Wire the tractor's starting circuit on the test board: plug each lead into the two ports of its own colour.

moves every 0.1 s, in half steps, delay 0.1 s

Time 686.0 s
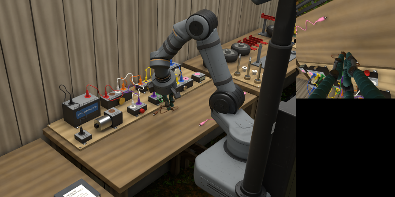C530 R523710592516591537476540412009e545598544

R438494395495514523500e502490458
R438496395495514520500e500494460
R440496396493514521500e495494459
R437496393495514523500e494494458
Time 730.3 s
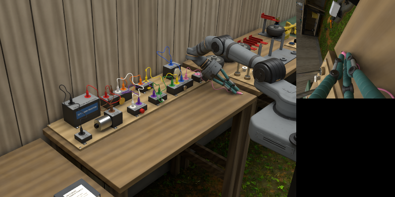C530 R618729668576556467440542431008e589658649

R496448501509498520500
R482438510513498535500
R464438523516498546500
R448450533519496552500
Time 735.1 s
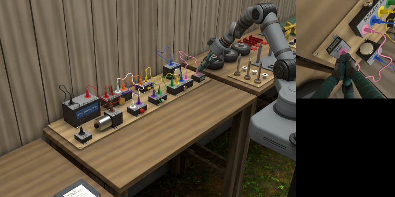C530 R574715703447582519436475427002e630618645

hold
hold
hold
hold
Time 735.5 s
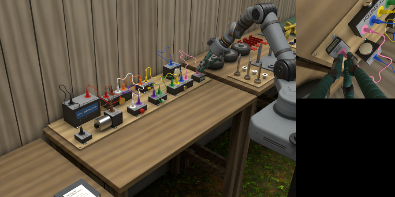C530 R574715703446582519436475427018e630618645

hold
R503498500500500500519
R508492497
R518482493
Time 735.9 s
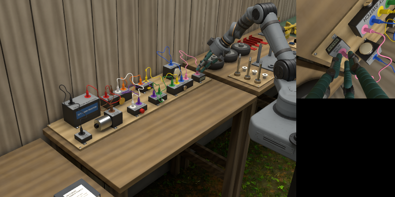C530 R574715703446582519436475427022e630618645

R531468488
R545458482
R560442472
R570430459
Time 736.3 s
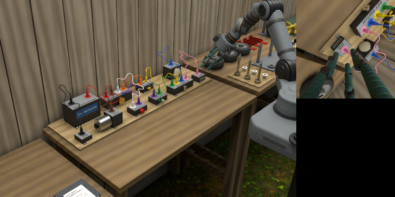C530 R582707700446582519436475427040e636613641

R566434452
R554446452
R538462461
R528472471
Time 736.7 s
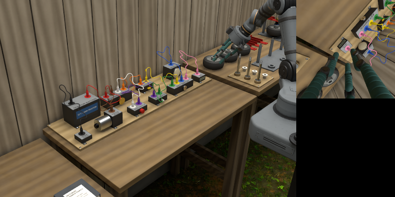C530 R595693690446582520436476427040e646602628

R518482481
R513488487
hold
R503500497
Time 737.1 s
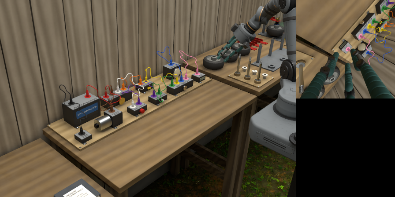C530 R599689686446582519436475427040e650599622

hold
hold
hold
hold
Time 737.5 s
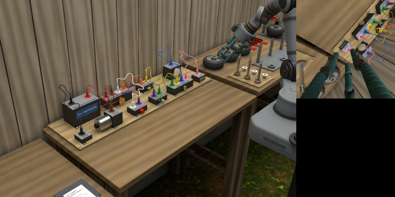C530 R599690686446582519436475427040e650599622

hold
hold
hold
hold
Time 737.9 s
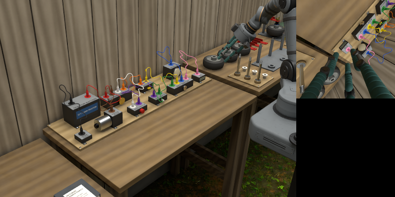C530 R599690686446582519436475427040e650599622

done
